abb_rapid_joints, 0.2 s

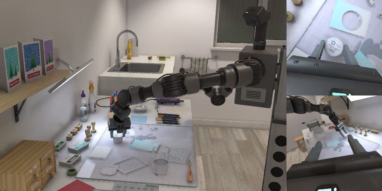R joints 33 15 -28 113 -53 -12 -128, 503 53 999, 26 96 -8, 97 -26 4, 76. L joints 84 44 -108 54 -42 29 -122, 685 413 809, 32 -43 -84, -80 -60 0, 54. Torso joints 683. Camera -10 1720 1438, 37 -89 -27, -92 -39 1
T_ROB_R: MoveAbsJ [33.3,15.0,-28.3,113.4,-53.1,-11.6,-128.2], vmax, fine, tool0;
T_ROB_R: g_MoveTo 76.0;
T_ROB_L: MoveAbsJ [83.9,44.0,-108.0,53.5,-41.8,29.1,-121.8], vmax, fine, tool0;
T_ROB_L: g_MoveTo 53.8;
Set_torso [683.0];

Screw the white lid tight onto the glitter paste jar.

T_ROB_R: MoveAbsJ [31.1,8.2,-31.0,106.0,-47.8,-16.8,-137.6], vmax, fine, tool0;
T_ROB_L: MoveAbsJ [85.7,42.0,-111.6,49.4,-43.1,35.5,-127.3], vmax, fine, tool0;
T_ROB_L: g_MoveTo 43.9;
Set_torso [680.5];
